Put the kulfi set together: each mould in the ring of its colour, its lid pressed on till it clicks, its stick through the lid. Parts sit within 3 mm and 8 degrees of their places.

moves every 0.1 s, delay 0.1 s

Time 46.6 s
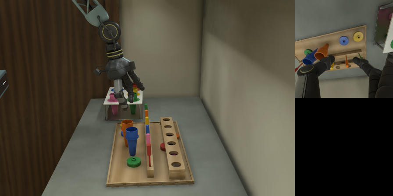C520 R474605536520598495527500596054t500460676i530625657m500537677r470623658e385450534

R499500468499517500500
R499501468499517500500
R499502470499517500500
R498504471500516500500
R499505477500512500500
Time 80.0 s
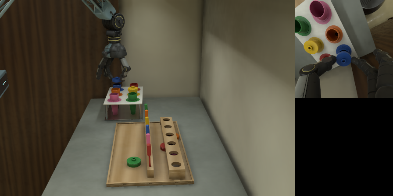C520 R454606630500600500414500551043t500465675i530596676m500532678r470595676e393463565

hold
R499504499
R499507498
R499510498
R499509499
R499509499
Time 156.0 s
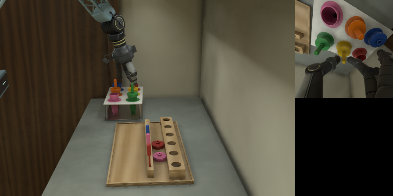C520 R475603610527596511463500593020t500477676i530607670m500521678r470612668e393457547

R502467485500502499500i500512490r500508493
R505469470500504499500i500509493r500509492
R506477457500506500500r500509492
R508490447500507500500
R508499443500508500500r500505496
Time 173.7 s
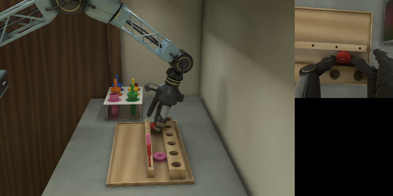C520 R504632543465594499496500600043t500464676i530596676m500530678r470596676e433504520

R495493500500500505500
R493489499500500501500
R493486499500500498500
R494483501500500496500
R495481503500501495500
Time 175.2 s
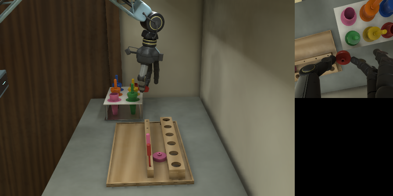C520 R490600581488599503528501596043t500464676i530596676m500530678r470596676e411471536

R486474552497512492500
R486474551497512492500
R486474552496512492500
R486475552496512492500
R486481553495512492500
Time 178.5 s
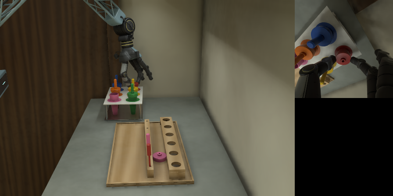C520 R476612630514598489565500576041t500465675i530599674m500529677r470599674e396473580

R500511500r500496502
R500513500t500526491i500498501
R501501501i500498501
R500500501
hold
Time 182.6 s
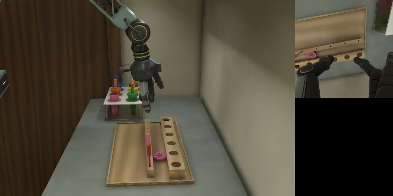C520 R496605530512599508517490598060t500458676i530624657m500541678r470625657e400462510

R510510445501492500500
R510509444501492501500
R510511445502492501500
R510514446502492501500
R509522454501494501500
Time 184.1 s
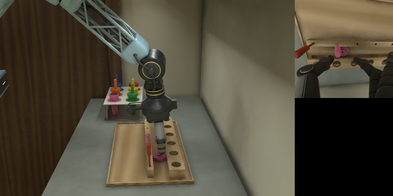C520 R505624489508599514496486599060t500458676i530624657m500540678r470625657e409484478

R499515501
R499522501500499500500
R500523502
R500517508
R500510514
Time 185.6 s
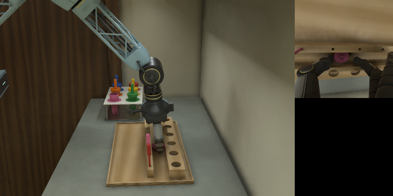C520 R504634510508599514496487599060t500458676i530624657m500540678r470625657e415486488

R499499521
R499500522
R499500522
R500500522501500500500
R500500521
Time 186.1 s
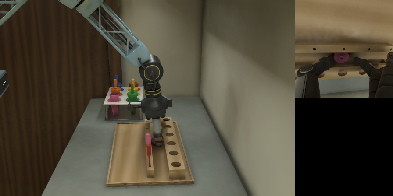C520 R504634521508599514496487599060t500458676i530624657m500540678r470625657e417485494

R499500521
R499500521
R499499522
R499500521
R499500521
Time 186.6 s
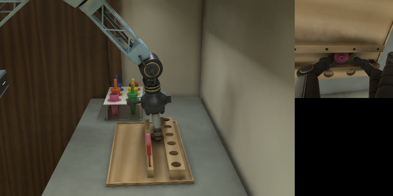C520 R503634532508599514496486599060t500458676i530624657m500540678r470625657e418484500

R499501519499500500500
R499501518497500500500t500502500m500498500
R498504516494500500500t500501500m500499500
R497505515491500499500t500504499i500499501m500495499r500499501
R497505512491500499500t500502500i500500499m500499500r500500499
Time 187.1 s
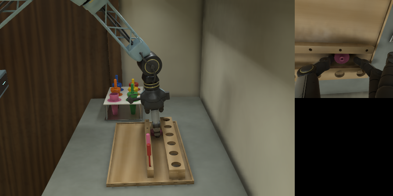C520 R502635541508599509496492600058t500458676i530624657m500540678r470625657e420483510

R498504509493500500500t500501500
R499502504t500504500i500499501m500496500r500499500
Rt500507499i500495504m500491499r500497502
Ri500493506r500495504
R500501500500500500500t500507499i500492506m500492499r500494504
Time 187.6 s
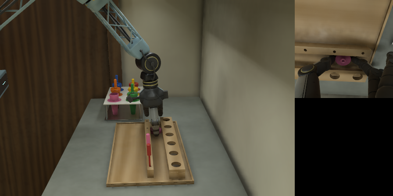C520 R501636544509600500496500600047t500463675i530621660m500533677r470616664e420482521

Rt500506499i500492506m500493499r500496503
Rt500506499i500492506r500498502
Rt500507499i500492505
Ri500492505r500500499
Ri500492505r500498501
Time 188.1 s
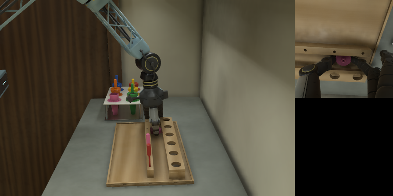C520 R501636544509600500496500600043t500465675i530609669m500531677r470609670e420482522

Ri500492505m500493498r500495503
Ri500492504r500493504
R501500500500500502500i500493503r500495503
R502499500500500505500i500494503r500496502
R503498499500500509500
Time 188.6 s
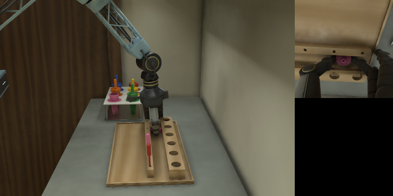C520 R502636544507600500496500600043t500465675i530599674m500531677r470602673e421483522

R505497499500500513500
R505496500499500516500t500505499r500498501
R505496501499500516500
R504496501499500516500
R504497500500500517500
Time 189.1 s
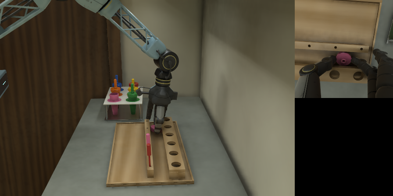C520 R503634544483599499495500600043t500465675i530595676m500532677r470599675e427492520

R504498500500500517500
R503498500500500516500
R500497501499500515500
R499496501499500513500
R497495501499500510500
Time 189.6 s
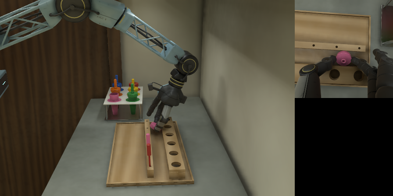C520 R504632544457590498495500600043t500465675i530595676m500532677r470599675e436509522

R496493500500500506500
R494489500500500502500
R493486500500500498500
R493480500500500494500
R494474500500500490500
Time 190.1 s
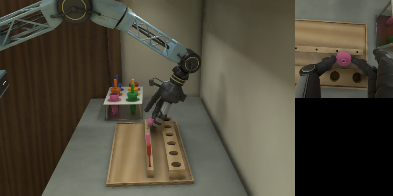C520 R501627544453588498495500600043t500465675i530595676m500532677r470599675e436511522

R495464501500500487500e474450483
R494456503501499485500e468447476
R492453505501497484500e463444483
R489456510501496484500
R485461516502494484500
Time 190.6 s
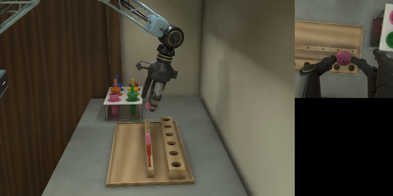C520 R498608545476597498493500600043t500465675i530595676m500532677r470599675e422485515

R481467518502492485500
R477475520502489486500
R474482525502488487500
R472490528503487489500
R470496530503486490500
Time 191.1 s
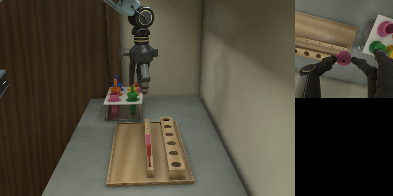C520 R488595556501600500476501597043t500465675i530595676m500532677r470599675e401462517

R469501531504485491500
R468503533504484491500
R468503532504484491500
R468503532505485492500
R469503531506485492500
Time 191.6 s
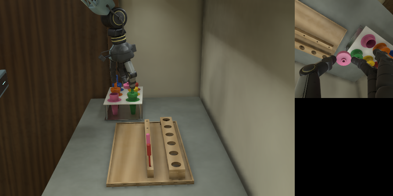C520 R472595572517598509451501587043t500465675i530595676m500532677r470599675e388452519

R469504531506485492500
R469505531505484494500
R470507531504484496500
R478510524501488500500
R488513515496493506500
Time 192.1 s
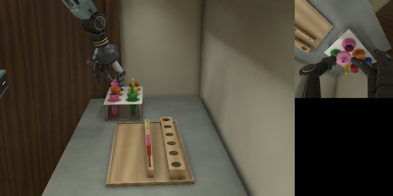C520 R456598588523595522429501571043t500465675i530595676m500532677r470599675e381448520

R497515508491497510500
R501516504489500511500
R501512502491500509500
R501508501494500506500
R501504500496500503500
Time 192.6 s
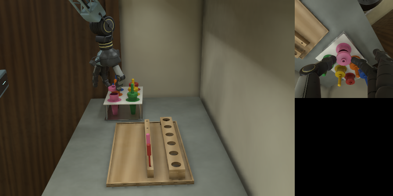C520 R454605591508599509426500567043t500465675i530595676m500532677r470599675e391453526

R501502500
R499501500499501501500
hold
R500500499500500500500
hold
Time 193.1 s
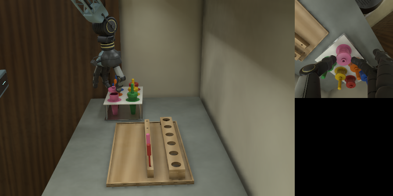C520 R454606590506600506427500568043t500465675i530595676m500532677r470599675e393455527

hold
R501503500
R501508500
R500512501
R500512500
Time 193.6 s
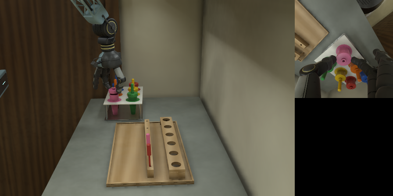C520 R454608590506600506426500568043t500465675i530595676m500532677r470599675e394456528

R500510500
R500509500
R500507500
hold
hold
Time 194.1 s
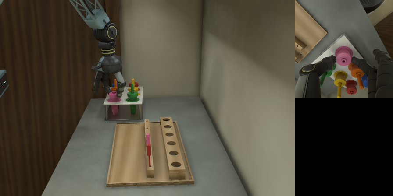C520 R454612591506600506426500568043t500465675i530595676m500532677r470599675e397458529

R499502500t500509498i500503498m500486497r500501499
R499504500t500517496i500506497m500474492r500502498
R500506500t500525492i500504498m500463485r500501499
R500508499t500526492i500499500r500498501
R500510499m500463486r500496502
R500512500i500497501m500464486
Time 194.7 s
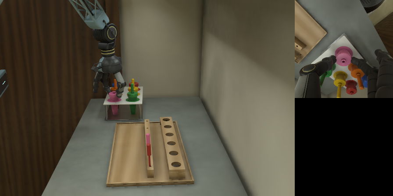C520 R454613591506600506426500568041t500466675i530599674m500530676r470599674e397458530

R500513500i500498501r500497501
R500500500
hold
hold
hold
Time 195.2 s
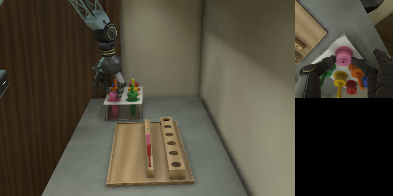C520 R455613591506600506426500568041t500466675i530595676m500530677r470595676e397458530

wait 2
Rt500516496m500477493
R499499499t500503499m500496499
Rt500499500m500500501
R500500500m500501500
Rt500499500
hold
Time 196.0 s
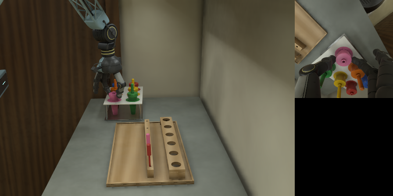C520 R454613591506600506426500568045t500464676i530595676m500533677r470595676e397458529

Rt500496500m500503500
hold
hold
R500495499i500512494m500502500r500512494
R500489498i500517491r500517491
R504484488501503500500i500517490m500502500r500517490
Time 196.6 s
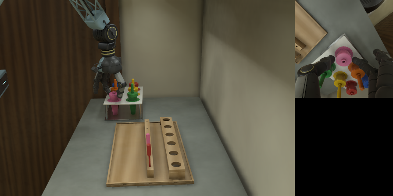C520 R454613591506600506426500568052t500461675i530597675m500536677r470597675e397458529

R509483474502508499500i500516489m500502501r500516489
R514486460502512498500i500513490r500513490
R516490452502514497500i500510492r500510492
R518495448502514497500
R518497446502515497500
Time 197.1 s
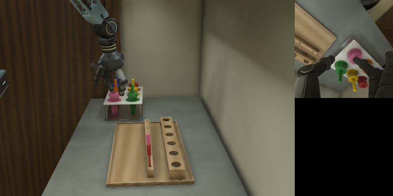C520 R459605576510599508437500578055t500460675i530622659m500538678r470622659e390453521

R518499446502515497500
R518499447502515497500i500501499m500499500r500501499
R518499447501515496500t500504500m500496500
R518499446501515496500t500507500m500492500
R517500447501515496500t500510500m500490500
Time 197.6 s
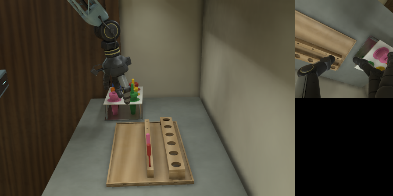C520 R470605549517598508460499592053t500461675i530624657m500537678r470624657e386452511

R518500447501515496500t500511500m500489500
R518500447500515496500t500504499i500499501m500494498r500499501
R518499448500515496500t500499500i500501500m500499500r500501500
R518499448500515496500t500501500m500498500
R518500447499515496500t500503501m500498501
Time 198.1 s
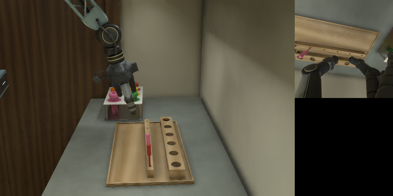C520 R479604523525597504486499599032t500470675i530624657m500525677r470624657e385452504

R518500448499515496500
R518501448499515496500t500501500m500499500
R517502449499515496500t500509497i500496503m500485495r500496503
R516504453499514496500t500502500i500499500m500499500r500499500
R513505464499511497500t500505499i500498502m500494498r500498502
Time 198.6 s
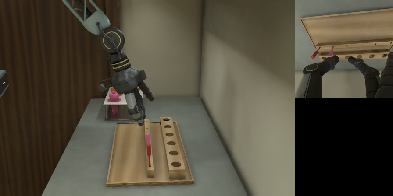C520 R489605495531595496513500599024t500474675i530624657m500521677r470624657e388455499

R508507477499507498500t500498501i500502498m500507502r500502498
R504505489
R501502497t500498501m500505502
hold
hold
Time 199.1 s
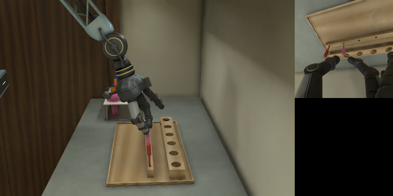C520 R494607484533594492524500597024t500475675i530624657m500522678r470624657e391458497

R500504501499500500500
R500508500498500500500t500501500m500498500
R499514500498501501500t500505500m500495500
R499518500498501501500m500495500
R500516500t500505500m500495500
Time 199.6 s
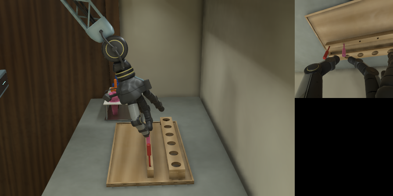C520 R494610484533594490524502597022t500476676i530624657m500521678r470624657e394459499

R501511500t500505500m500495500
R499505499t500505500m500495500
R499502500t500505500m500495500
Rt500501500m500497499
Rt500503499i500498502m500493497r500498502
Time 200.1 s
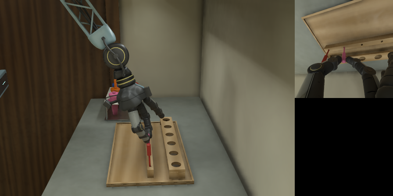C520 R493615484533594489524503597010t500482676i530624657m500516679r470624657e397462501

R500499500t500506497i500495504m500488495r500495504
R500493500t500507497i500493506m500488495r500492506
R500484500t500508497i500492506m500487495r500492506
R500474500i500492506r500492506
R499469502500499500500i500492506r500492505
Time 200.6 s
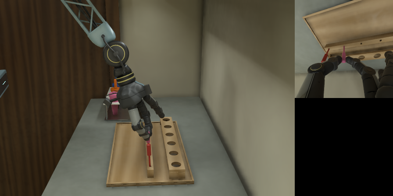C520 R493612484533594489524503597008t500483676i530618662m500514678r470617662e395460501

R496468511500497500500i500492505r500492505
R492472523500495500500i500492505r500492505
R488477538500492501500i500492505
R486480547500490501500i500492504r500495503
R483484553501489501500i500492504r500494503
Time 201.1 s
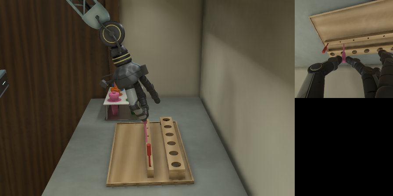C520 R490598493533594491517503598008t500483676i530606670m500514678r470606670e385452504

R482486554501488501500i500493504r500495503
R482488554501488501500r500496503
R483489554501488501500i500496502r500496503
R483490555501488501500r500495503
R483490555501488501500
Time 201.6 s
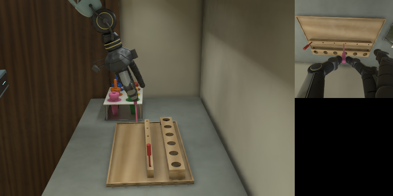C520 R481591520533594498497503600008t500483676i530596675m500514678r470599674e375445511

R482490555501488502500
R483489554501488502500
R483489554501488501500
R483489554501488501500
R482489555501488501500
